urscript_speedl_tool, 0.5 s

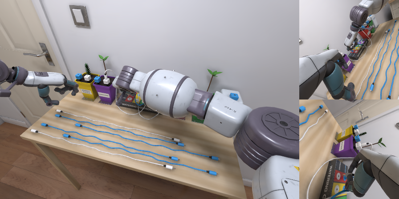R -105 474 622, 31 82 48, -78 -7 63, 0, tips 24 43 133, 27 70 137, 9 56 78. L -369 412 482, 7 98 17, -75 17 -64, 35, tips 22 -20 140, 23 -97 141, 9 -54 93. Base. Camera 578, 1 65 76, 100 -2 0

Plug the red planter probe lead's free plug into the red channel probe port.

speedl(in_tool([0.005, 0.001, 0.022, 0.00, 0.00, 0.00]), a=5) # right
rq_move(254) # right
set_thumb([0.000, 0.000, 0.002]) # right
set_index([0.000, 0.002, 0.002]) # right
set_middle([0.000, 0.000, 0.000]) # right
speedl(in_tool([-0.005, 0.005, -0.006, 0.04, -0.08, 0.04]), a=5) # left
rq_move(180) # left
set_thumb([0.000, 0.000, 0.000]) # left
set_index([0.000, 0.000, 0.000]) # left
set_middle([0.000, 0.000, 0.000]) # left
set_base([0.000, 0.000, 0.000])
